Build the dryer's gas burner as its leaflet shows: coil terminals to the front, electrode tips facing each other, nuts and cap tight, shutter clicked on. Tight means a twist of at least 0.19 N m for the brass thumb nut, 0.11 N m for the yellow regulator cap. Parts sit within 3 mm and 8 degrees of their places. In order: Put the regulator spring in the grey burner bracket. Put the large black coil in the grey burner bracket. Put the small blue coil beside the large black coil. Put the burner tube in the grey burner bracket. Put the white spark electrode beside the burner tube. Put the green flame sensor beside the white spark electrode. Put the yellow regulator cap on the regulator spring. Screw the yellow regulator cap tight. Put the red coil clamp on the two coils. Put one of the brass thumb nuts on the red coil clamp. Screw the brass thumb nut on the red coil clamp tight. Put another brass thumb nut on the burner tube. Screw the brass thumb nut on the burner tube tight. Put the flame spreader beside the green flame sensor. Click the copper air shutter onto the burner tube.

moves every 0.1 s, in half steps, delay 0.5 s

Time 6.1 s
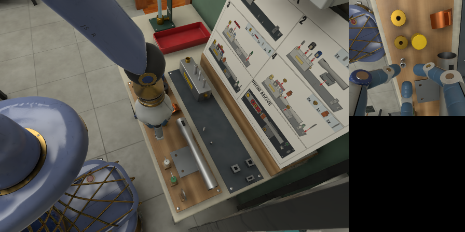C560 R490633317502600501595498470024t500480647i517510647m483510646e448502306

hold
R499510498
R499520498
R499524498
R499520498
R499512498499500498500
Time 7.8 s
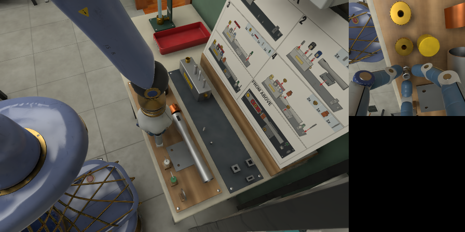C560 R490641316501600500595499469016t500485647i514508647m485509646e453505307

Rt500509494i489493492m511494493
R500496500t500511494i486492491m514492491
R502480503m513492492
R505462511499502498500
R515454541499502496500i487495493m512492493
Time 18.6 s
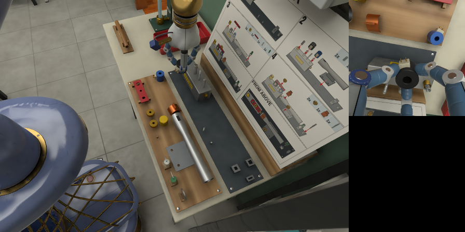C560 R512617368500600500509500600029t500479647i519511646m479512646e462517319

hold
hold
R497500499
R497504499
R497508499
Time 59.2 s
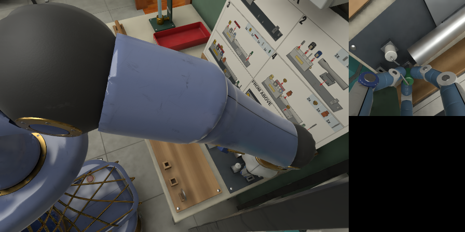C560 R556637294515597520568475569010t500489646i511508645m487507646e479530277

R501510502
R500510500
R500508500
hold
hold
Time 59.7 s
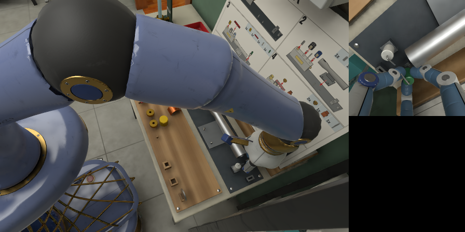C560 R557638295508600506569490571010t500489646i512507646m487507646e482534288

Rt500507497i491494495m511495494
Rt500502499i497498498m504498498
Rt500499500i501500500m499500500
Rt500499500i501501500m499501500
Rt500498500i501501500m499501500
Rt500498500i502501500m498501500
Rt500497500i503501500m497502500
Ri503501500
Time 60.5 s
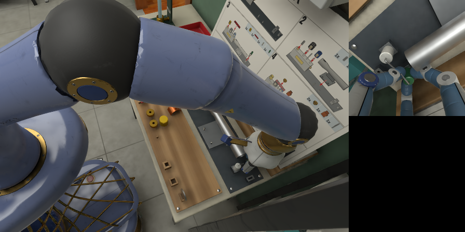C560 R557640295508600505569491571014t500488646i513508646m485508646e483535288

Ri502501500m500501500
Rm501499500
R500496500
R500476500
R495454503500498500500t500496500i502501500m499501500
R469448518498488501500t500490500i507504500m494504500
R438458534497478502500t500488500m493505500
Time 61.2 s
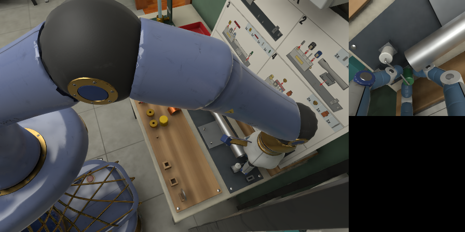C560 R557640295508600505569491571020t500485647i516510646m483510646e483535288

R416474547495474503500t500492500i505502501
R405488552495472503500
R401498554495472503500
R401502554496474505500
R401506554496474505500
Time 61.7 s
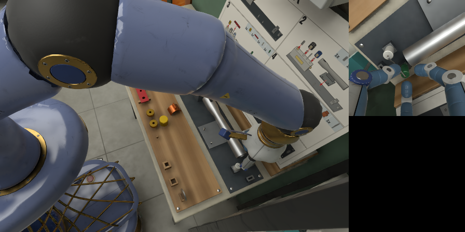C560 R551631299507600505564491577032t500476647i521513646m480511646e477526289

R403506553498474504500
R401508554498474504500
R403508553496474505500
R406512553496474505500
R412514549498474504500
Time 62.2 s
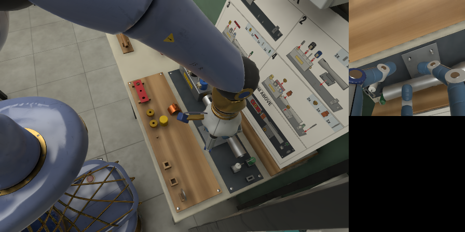C560 R525630312505600502543496590038t500473647i523513647m477514646e465512295

R432520535498478504500
R455520523498484504500
R477514513499492503500
hold
hold
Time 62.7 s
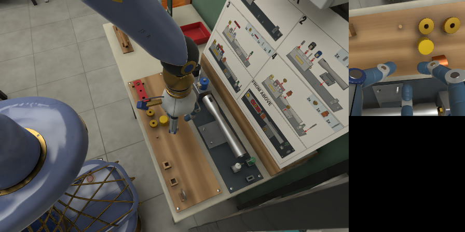C560 R503632325502600500523499597038t500473647i523513647m477514646e457506300

hold
R500512500
R498522501
R498524501
R500520500t500503500i497498500m502499500
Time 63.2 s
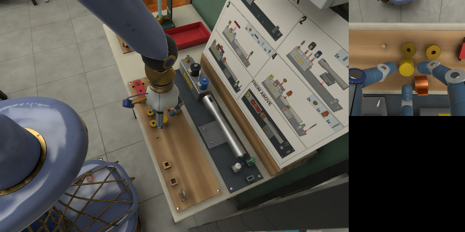C560 R494636329501600500514500599038t500473647i523513647m477514646e455506304

R500512500t500505500i495497500m504498500
Rt500505500
Rt500505500i495497500m504497500
Rt500505500i495497500m504497500
Rt500505500i495497500m504497500
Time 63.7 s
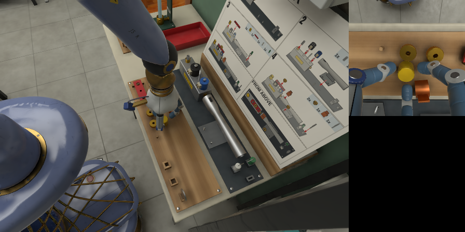C560 R494640329501600500514500599037t500473647i523513647m477514646e458508306

Rt500501500i499499499m501500500
Rt500504498i494496497m505497498
Rt500508496i489493494m511494495
Rt500511494i485492492m514492492
R500498500500496500500t500510495
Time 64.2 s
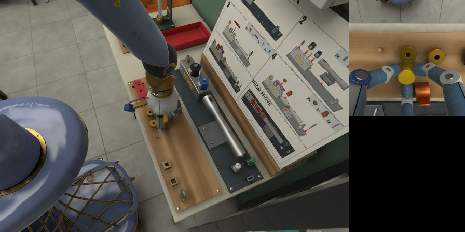C560 R494641329501600500514500599024t500480647i517510647m482511647e458509306

R502482503500484500500i487493493m513492493
R504464514497468499500
R512452536497444499500
R520450556494424499500
R526456572493414500500
R528462582493410500500
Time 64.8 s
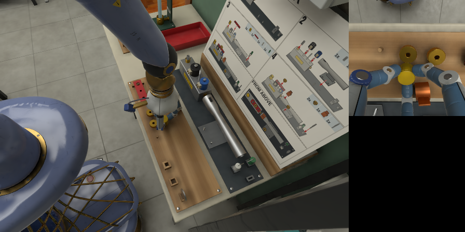C560 R494640329501600500512500599022t500481646i515509646m483510646e458508305

R531466590492410503500
R533470593492412503500
R533472596492412503500
R530474595492412503500
R532476594492410506500
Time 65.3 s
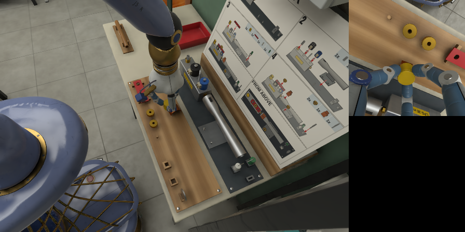C560 R499629342503600496453505588022t500481646i515509646m483510646e457508306

R532480594492410506500
R530484588492414506500
R525492577492420506500m512491493
R518502555493434504500
R512512536495450503500
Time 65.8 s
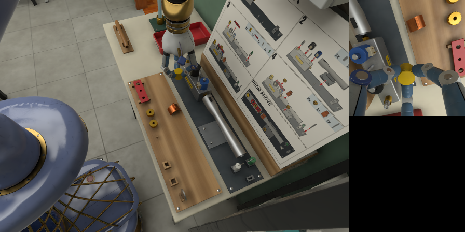C560 R507621366505599491404507527022t500481646i515509646m483510646e465519316

R507516517497472502500
R503516505
R500510500
R499504498502500499500
R500500500
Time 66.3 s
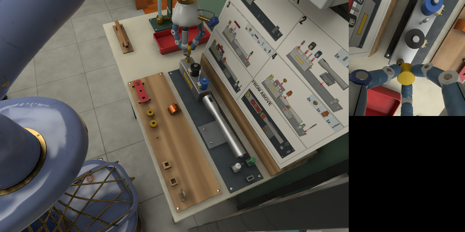C560 R513619385507599486409501459022t500481646i515508646m483510646e470533327

hold
hold
hold
R499502498
R501506497
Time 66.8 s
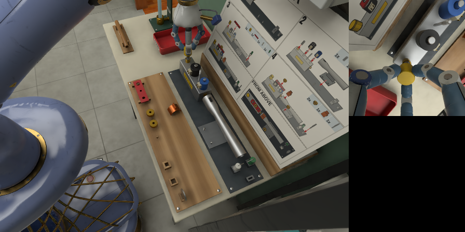C560 R514621387507599486413500451022t500481646i515508646m483510646e471534328

R501510497
R501510497
R501510497
R501510497
R500510500i487494493
R500508500
R500506500
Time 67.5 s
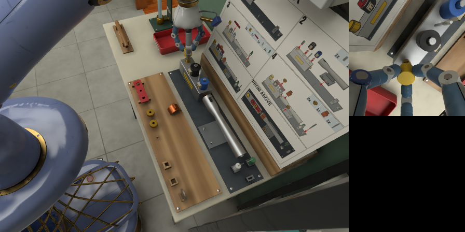C560 R514623386507599486413500451022t500481646i515508646m483510646e471535328

R501504497
R502502496
R504500495
R503500493503500501500
R501500494509500503500
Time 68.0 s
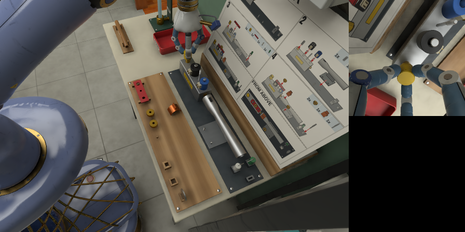C560 R514625386507599486413500451022t500481646i515509646m482510646e472536328

R501500494514500507500
R504500495518500509500
R502502496516500509500
R501506497511500505500
R500508500i489493494m514492493
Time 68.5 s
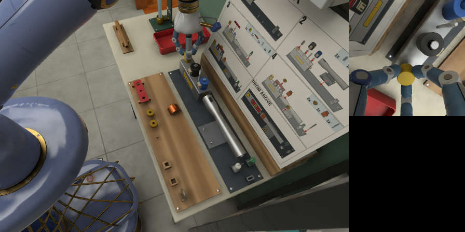C560 R514626385507599487413500451022t500481646i514509646m482509646e472536327

hold
hold
R500502500501548502500
R500502500500598500500
R500502500500620500500
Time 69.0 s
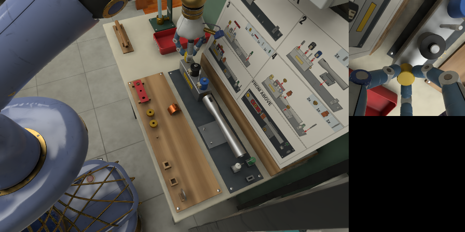C560 R515627385501600500413501451022t500481646i514509646m482509646e475534320

R500502500500622500500
R500502500500622500500
R503502501498622501500
R502502499498622501500
R502502499499622498500
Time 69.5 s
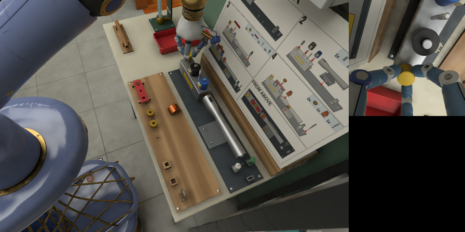C560 R515627385501600500400501493022t500481646i515509646m483510646e473532322

R502502499499620498500
R502502499500620500500i486494494
R502502499500622500500
R503502498500622500500
R503502498500622500500i485494493m511489493
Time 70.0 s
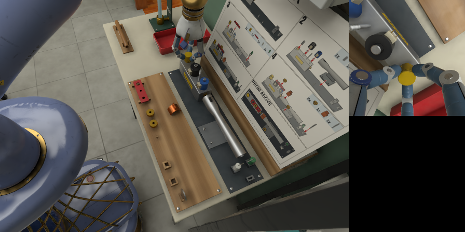C560 R514627385500600500448500585022t500482645i516509646m483511646e468530328

R502502496500622500500
R501502497497622499500
R501502497497622499500
R501502497500620500500
R501502497500620500500
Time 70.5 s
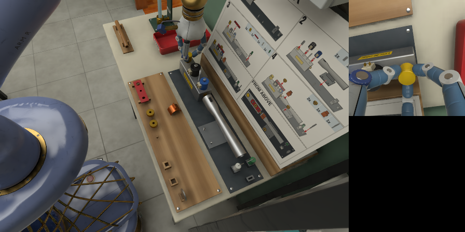C560 R514627385500600501551499586021t500482645i517509646m484511645e463528333

R501502497500622500500i484495493m510490494
R501502497499622498500
R501500497499622498500
R501500497498614501500
R501500497500574500500
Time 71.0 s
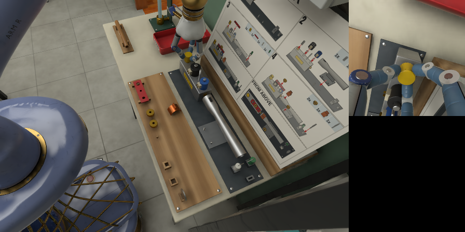C560 R515627385500600501600500494021t500481646i516508646m484510645e458529339

Ri486496494m511492494
R499500498
hold
Rt500508497i490497496m509494496
Rt500503499i496499499m503498499
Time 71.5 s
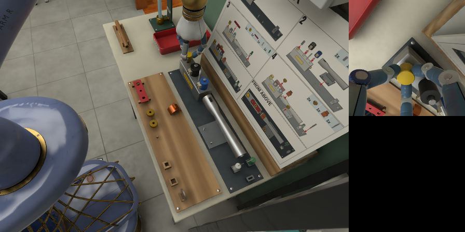C560 R515627385500600501546500411021t500480646i515508646m483509645e453530344

Rt500499500i501500500m499500500
Rt500499500i501501500m499500500
Rt500498500i501501500m498501500
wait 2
R500500500i501500499
R500500500500492500500
R498500501500452500500
R499500503500408500500m501499500
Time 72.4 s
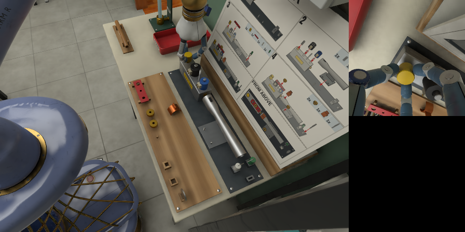C560 R515627385501600501541500409027t500477646i517510647m481510646e453530344

R499500503498384501500
R500500500498380501500i501501501
R500498500501380502500i502502501m500501500
R500498500501380502500
R500500500500380500500m499501500
R500500500500380500500m499501500
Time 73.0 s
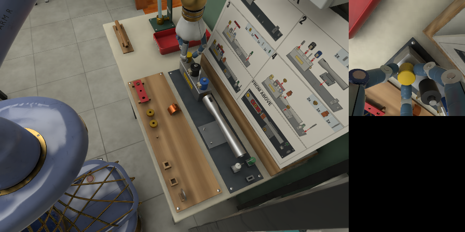C560 R515628385501600501576500435028t500477646i518510646m481510646e455529342

R500500500500380500500t500499500
R500500500500380500500
R499500498498378501500
R499500498498378501500m499501500
R500500500501380502500
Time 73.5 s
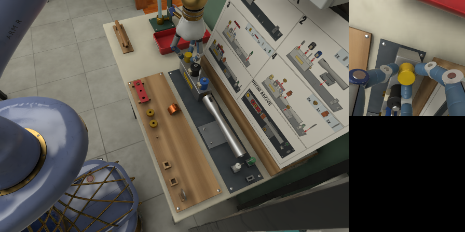C560 R514627385501600500593499537029t500477646i520511647m481511646e460528336

R500500500501380502500
R500500500500380500500
R500500500500380500500
R500500500500380500500
R500500500500380500500
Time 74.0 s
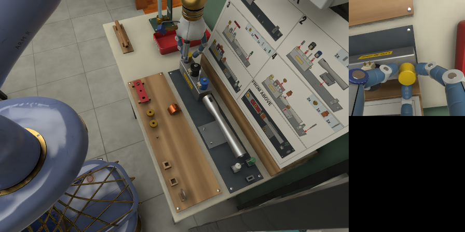C560 R514627385500600500520500598031t500476646i520512647m480511646e465529331

R500498500500380500500
R500498500500380500500
R499500498500378500500
R500500500500386500500t500502500i497498500m501499500
R500500500500428500500t500504500i495497500m503498500
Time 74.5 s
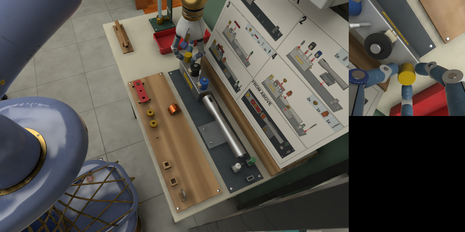C560 R515628385500600500416500555031t500476646i520512647m479512646e471532325

R500500500500472500500t500504500
Rt500504500i499500499m503498500
Rt500505500i500500499m504498500
Rt500501500i498498499m501500500
Rt500504498i491494497m505497498
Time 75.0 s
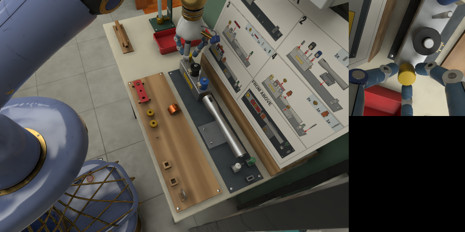C560 R515627385501600500410501456030t500477646i519511647m480512646e475534321

Rt500507496i487492494m509494495
R500500500500508500500
R498500501500548500500i489494495m509495496
R498500501500594500500
R500500500500616500500t500507497i488494495m509495496
R500500500500620500500t500509496i487494494m510494495
R500500500500622500500t500510496i485494493m510493494
